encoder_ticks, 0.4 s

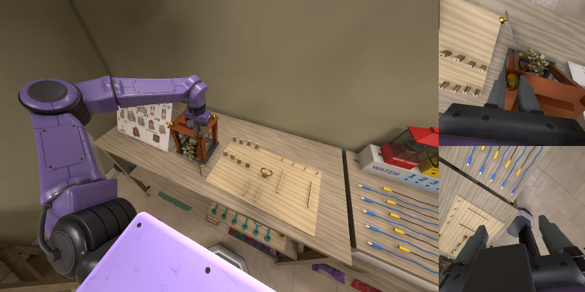R joints 167 17 -22 85 17 -91 48, 461 -479 400, 0 0 -100, -71 -71 0, 94. L joints 133 57 43 102 82 92 -166, 501 317 225, 0 0 -100, -13 99 0, 23. Torso joints 841. Base. Head 26 50. Camera 119 34 692, 58 28 -77, 44 -90 0
3946,2238,1793,3011,2239,1009,2600,94,3557,2693,2539,3214,2986,3092,162,23,841,0,0,2048,2345,2617

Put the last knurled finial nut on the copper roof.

3947,2238,1793,3012,2239,1009,2600,94,3553,2698,2547,3216,2978,3100,512,38,841,0,0,2048,2345,2617
